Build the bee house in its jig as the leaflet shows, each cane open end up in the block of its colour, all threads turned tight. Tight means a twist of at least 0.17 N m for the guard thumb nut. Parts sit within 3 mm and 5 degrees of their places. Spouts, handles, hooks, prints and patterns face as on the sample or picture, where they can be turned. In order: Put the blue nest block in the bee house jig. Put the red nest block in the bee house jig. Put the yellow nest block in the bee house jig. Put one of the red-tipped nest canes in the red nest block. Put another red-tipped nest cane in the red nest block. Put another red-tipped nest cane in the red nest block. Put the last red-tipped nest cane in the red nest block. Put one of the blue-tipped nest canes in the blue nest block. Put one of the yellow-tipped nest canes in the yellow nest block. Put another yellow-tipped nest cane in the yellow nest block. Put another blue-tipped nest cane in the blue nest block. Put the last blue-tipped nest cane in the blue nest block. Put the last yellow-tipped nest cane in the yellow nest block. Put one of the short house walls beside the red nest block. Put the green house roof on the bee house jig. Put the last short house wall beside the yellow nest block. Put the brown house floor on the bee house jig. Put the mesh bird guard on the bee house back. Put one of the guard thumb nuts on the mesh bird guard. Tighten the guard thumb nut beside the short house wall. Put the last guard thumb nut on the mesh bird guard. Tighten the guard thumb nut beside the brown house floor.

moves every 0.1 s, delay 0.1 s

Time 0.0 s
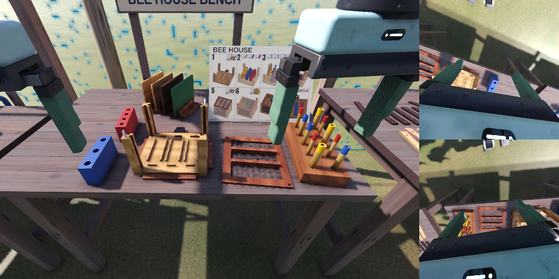C539 R534536295500600501401500487110e606506279 L444540288500600500401500486110e382508250 E492538

hold
R500497500e498508508 L500497500e500505505
R500489499e493517519 L500490499e501510513
R500481500501500500500e489516522 L501482500e503507516
R500476501e491500512 L500476500e505501514
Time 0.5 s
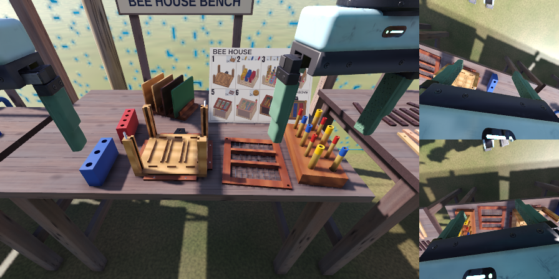C539 R534536295500600501401500487110e604513284 L444539289500600500401500487110e382513253 E492538

R500474500e494485503 L500473499e506495511
R500476499e498479498 L500475499e504487505
R500480500e500479497 L500480500e502481499
R500489501499500500500e502485497 L500490501e499485497
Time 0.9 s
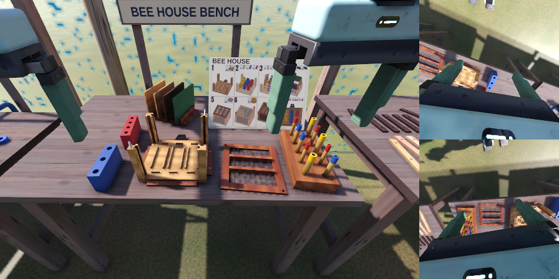C539 R533534298500600502401500487110e601519289 L444538291500600500401500486110e384520261 E492538

R500498501
L500501501
hold
hold
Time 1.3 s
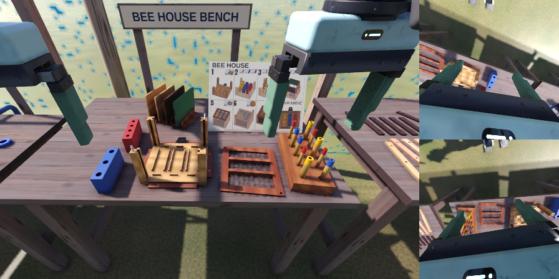C539 R533537299500600500401500487110e601518289 L444540293500600500401500486110e383520261 E492538

R500499500
R504501502500502500460 L496501500500498500460
R513504505500507500460e513498492 L487503500500494500460e490498489
R522508508500512500460e523495484 L478506500500489500460e483494479
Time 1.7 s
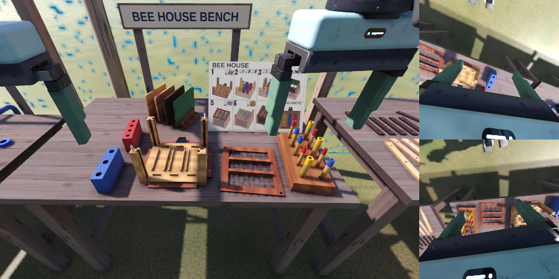C539 R535537300500600501401500490102e602519289 L442540293500600500401500484110e383520260 E492538

R529510510500516500460e528494478 L471507499500485500500e479492472
R533511511500518500468e529496476 L467508499500484500500e479494470
R534511512500518500500e526500478 L465508499500483500500e481499473
R533511513500518500500e523507483 L465509499500483500460e483506477
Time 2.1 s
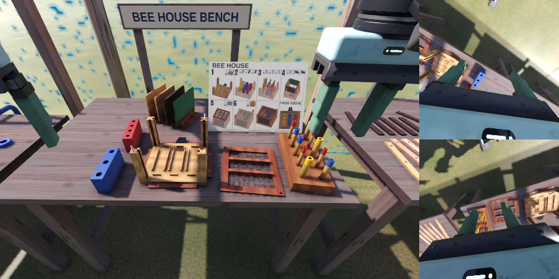C539 R548542304500600501401500514048e613517281 L429544293501600500407500463092e375518250 E492538

R534512513500519500500e520511486 L465510499500483500463e484510479
R534512513500519499500e519512486 L465509499500483501500e485510480
R534512513500519499500 L465509499500482501500
R533511513500518500500 L466509500500483500500
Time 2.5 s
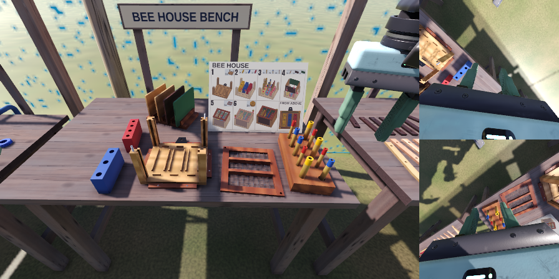C539 R562547310500600500409500541048e623521273 L414548292500600500420500440048e367521240 E492538

R534511513500518500500 L465510499500483500500
R532511512500517500500 L468509499500484501500
R526509509500515499500 L474507499500487501500
R519507507500511499500 L482505500500491500500
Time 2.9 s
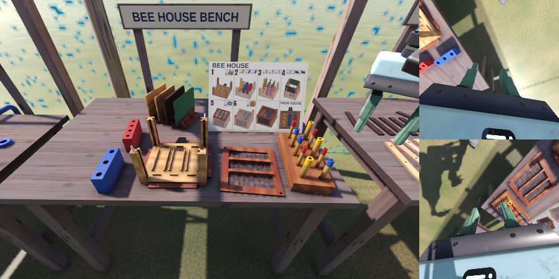C539 R577552315500600500423500564048e629527268 L400552292500600500437500422048e363526233 E492538

R509503503 L491502500
L498500500500499500500
hold
hold
hold
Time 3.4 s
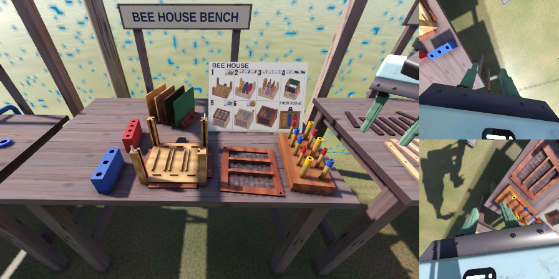C539 R580553317500600500428500569048e630528266 L397553292500600500442500419048e361528231 E492538

hold
B501498500
L500500500 B503495499
B506491497
B508486496
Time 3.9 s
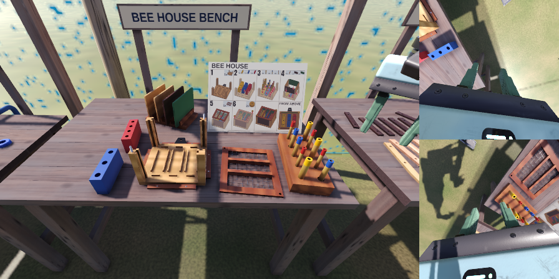C539 R580553317500600500427500569048e630528267 L397553292500600500442500419048e361528230 E492538

B511482495
B513478494
B515475493
B516472492
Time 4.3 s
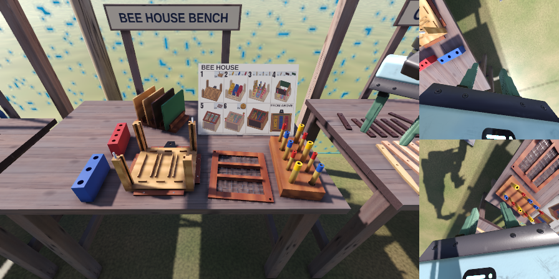C539 R580553317500600500427500569048e629528266 L397553292500600500442500419048e360528229 E492538

B518469491
B519466491
B521464490
B522464490
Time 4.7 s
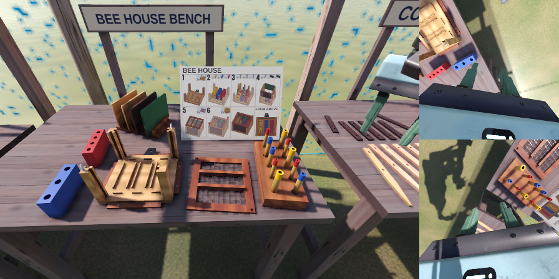C539 R580553317500600500427500569048e630528267 L397553292500600500442500419048e361528231 E492538

B522463489
B522462489
R500500500 B522462489
B522463490
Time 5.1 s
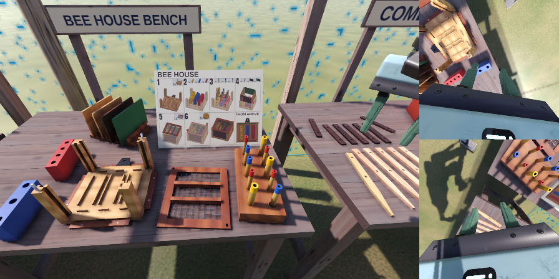C539 R580553317500600500427500569048e628528265 L397553292500600500442500419048e359528229 E492538

B521464490
B520465491
B519468491
B518470492
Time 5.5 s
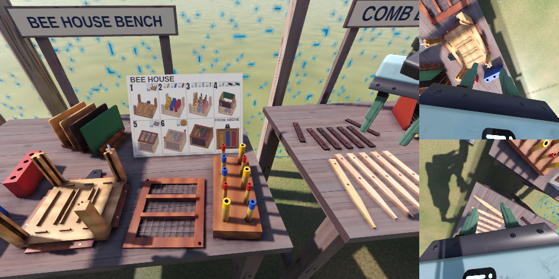C539 R580553317500600500427500569048e630528267 L397553292500600500442500419048e361528231 E492538

B516473492
B514476493
B511480494
B509483496
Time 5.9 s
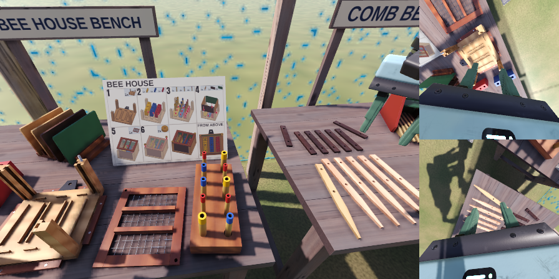C539 R580553317500600500427500569048e629528266 L397553292500600500442500419048e360528229 E492538

B507487497
B505492498
hold
hold
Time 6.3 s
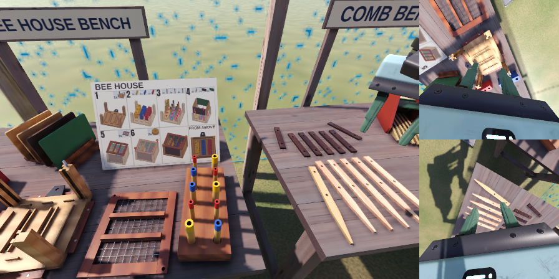C539 R580553317500600500427500569048e630528266 L397553292500600500442500419048e361528230 E492538

hold
hold
hold
hold
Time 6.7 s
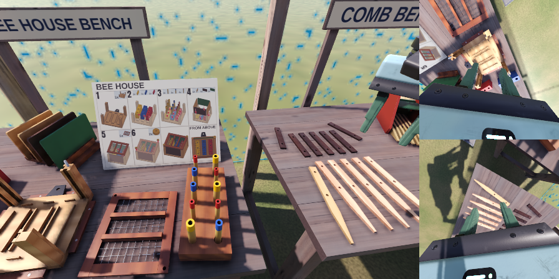C539 R580553317500600500427500569048e630528267 L397553292500600500442500419048e361528231 E492538

hold
hold
E512504
E539514
E572526
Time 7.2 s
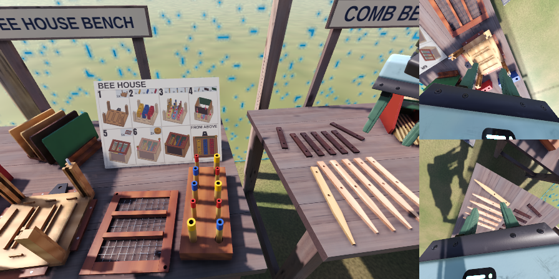C539 R582553315500600500429500571048e631528263 L398553294500600500440500420048e361528234 E494539

E599536
E611540
E602537
E575527
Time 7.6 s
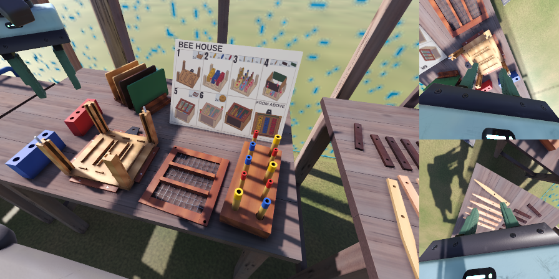C549 R613549270500600500468500595048e634524202 L439549334500600500411500455048e380524296 E520549

hold
hold
hold
hold
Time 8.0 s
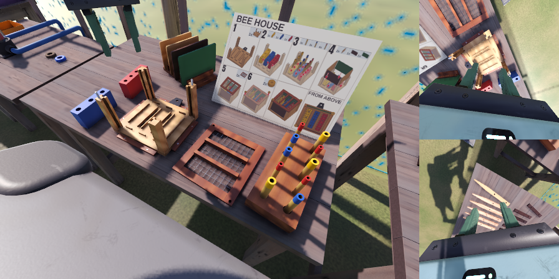C552 R618548254500600500482500598048e629523184 L455548342500600500405500468048e391523313 E528551

hold
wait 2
L489508505498504500500
L478518511497509500500
L467526516495512500500
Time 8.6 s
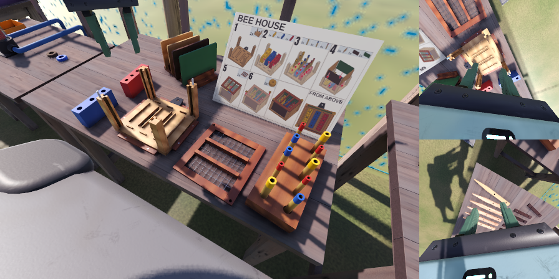C552 R618548254500600500482500598048e629523184 L452550343500600498404499473048e390524313 E529552

L461530518494514501500
L459532519494516501500
L459532519494516500500
L459532519494516500500
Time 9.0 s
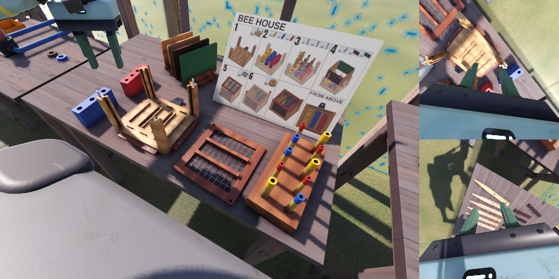C552 R618548254500600500482500598048e629523184 L434565352498599488400498497048e382532308 E529552

L459532519494516501500
L459531520494516501500e498505496
L459531520494516501500
L461530518494517501500
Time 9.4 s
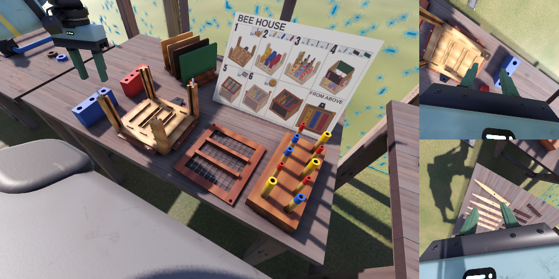C552 R618548254500600500482500598048e629523184 L418577360494598481402498518048e380535307 E529552

L465529516494517501500
L469526515495515500500
L474523513496512500500
L481523510
